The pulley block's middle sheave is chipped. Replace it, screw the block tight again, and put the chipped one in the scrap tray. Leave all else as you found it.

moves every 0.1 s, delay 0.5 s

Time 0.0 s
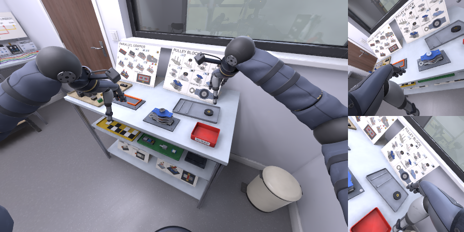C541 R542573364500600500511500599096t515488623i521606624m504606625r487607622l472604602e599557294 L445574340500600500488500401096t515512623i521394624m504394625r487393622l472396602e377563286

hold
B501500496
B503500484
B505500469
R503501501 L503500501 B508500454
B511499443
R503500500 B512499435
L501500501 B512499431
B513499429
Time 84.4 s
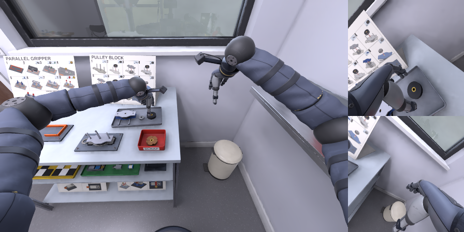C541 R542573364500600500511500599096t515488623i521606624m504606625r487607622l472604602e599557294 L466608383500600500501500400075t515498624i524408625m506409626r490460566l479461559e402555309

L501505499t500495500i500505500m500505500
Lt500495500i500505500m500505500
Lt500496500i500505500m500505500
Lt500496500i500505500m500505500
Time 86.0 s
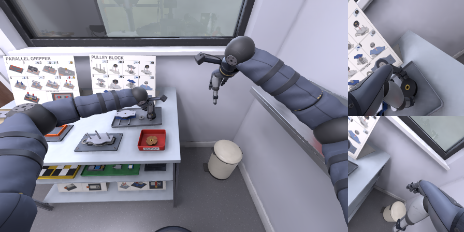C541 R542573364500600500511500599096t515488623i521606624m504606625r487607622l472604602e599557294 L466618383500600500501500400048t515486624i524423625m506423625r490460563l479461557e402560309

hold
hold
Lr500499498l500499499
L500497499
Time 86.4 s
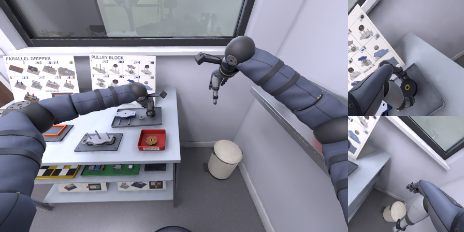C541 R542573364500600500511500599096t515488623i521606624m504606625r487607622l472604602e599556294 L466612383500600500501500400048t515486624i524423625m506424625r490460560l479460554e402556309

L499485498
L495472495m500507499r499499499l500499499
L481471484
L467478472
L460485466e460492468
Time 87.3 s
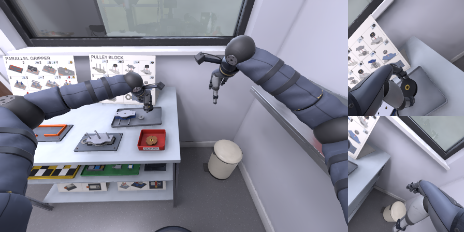C541 R542573364500600500511500599096t515488623i521606624m504606625r487607622l472604602e598556294 L460601378500600500501500400048t515486624i524423625m507424625r490458556l478458551e393552303

L458493464
L458492464
L459493464
L463500467
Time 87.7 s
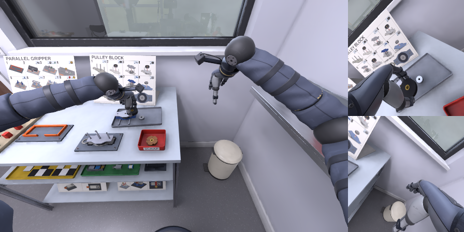C541 R542573364500600500511500599096t515488623i521606624m504606625r487607622l472604602e599557294 L443596363500600501501501400048t515486624i524423625m507424625r490458556l478458551e376551286

L468507473
L481512484499500500500
L493514494t502485498r500499500
L499510499
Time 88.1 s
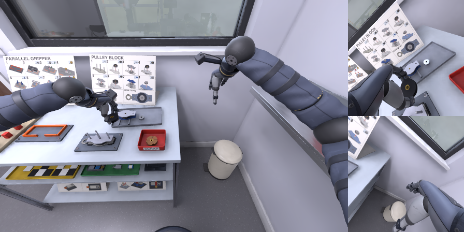C541 R542573364500600500511500599096t515488623i521606624m504606625r487607622l472604602e599557294 L425593347500600501501501400048t515486624i524423625m507424625r490458556l478458551e365553264

hold
hold
L500499500
hold
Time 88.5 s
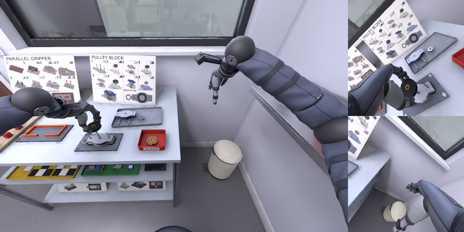C541 R542573364500600500511500599096t515488623i521606624m504606625r487607622l472604602e599557294 L414596338500600500501500400048t515486624i524423625m507424625r490458556l478458551e362555251

hold
L500501500
L500504500
L500506500
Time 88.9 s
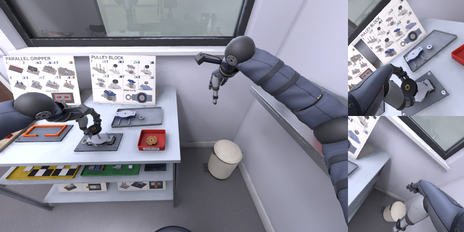C541 R542573364500600500511500599096t515488623i521606624m504606625r487607622l472604602e599557294 L413598338500600500501500400048t515486624i524423625m507424625r490457556l478458551e361556251

hold
hold
hold
L500506499t501482497i499509499m499508498
L500512499t502475495i499512498m499511497
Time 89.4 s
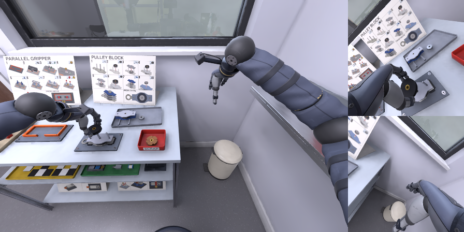C541 R542573364500600500511500599096t515488623i521606624m504606625r487607622l472604602e599557294 L413599338500600500501500400048t515486624i524423625m507424625r490457556l478458551e361556251

L500515500i499513498m499512497
L500514500t502474495i499514498m500513497
L500515499
L500514500t501474495
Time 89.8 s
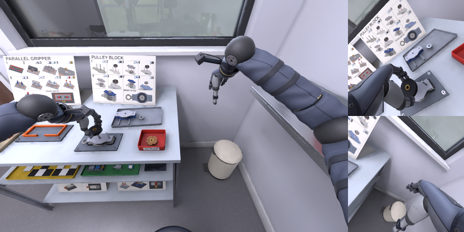C541 R542573364500600500511500599096t515488623i521606624m504606625r487607622l472604602e599557294 L413600338500600500501500400048t515486624i524423625m507424625r490457556l478458551e361556251

L500512500
L500510500
L500506499
hold
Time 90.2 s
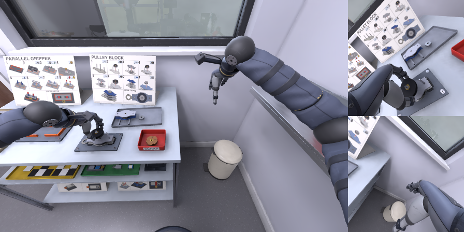C541 R542573364500600500511500599096t515488623i521606624m504606625r487607622l472604602e599557294 L413607338500600500501500400047t515485624i524424625m506424625r490457556l478458551e361556251

hold
L500500500500499500500t501480497i499510499m500509498
Lt500493499i500503499m500503499
L501499500t500501500i500499500m500499500
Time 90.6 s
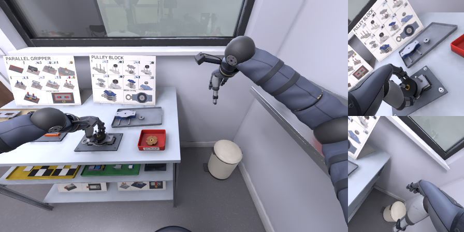C541 R542573364500600500511500599096t515488623i521606624m504606625r487607622l472604602e599557294 L413612338500600500501500400047t515486624i524424625m506424626r490457556l478458551e361556251

L500496500500501500500t500502500i500498500m500498500
L500482500t500503500i500497500m500497500
L500467501t500504500i500496500m500496500
L503457506t500510500i500489500m500488500r500502504l500502503
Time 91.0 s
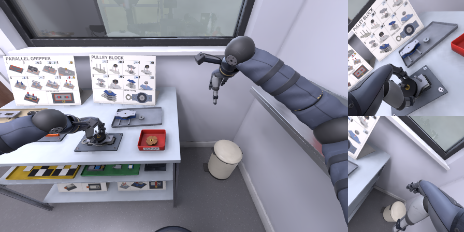C541 R542573364500600500511500599096t515488623i521606624m504606625r487607622l472604602e599557294 L413612338500600500502500400047t515486624i524424626m506424626r490457556l478458551e361556251

L507457515500499500500t500510500i500487500m500487500r500501503l501503505
L513475532i500490500r500502507l500501503e510492537
L518497547499498500500r500500504l501501505e516491550
L521509553r500500504e520493553
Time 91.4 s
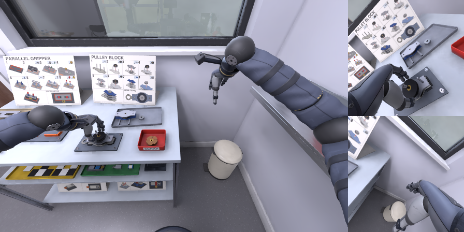C541 R542573364500600500511500599096t515488623i521606624m504606625r487607622l472604602e599557294 L413604338500600500501500400054t515489624i524420625m506420626r490457556l478458551e361556251

L521512553501498500500r500500502l501501504e524497551
L521513552501498500500r500500502e526498547
L520514549501498500500r500500502
L516516540501498501500r500500502l500500501
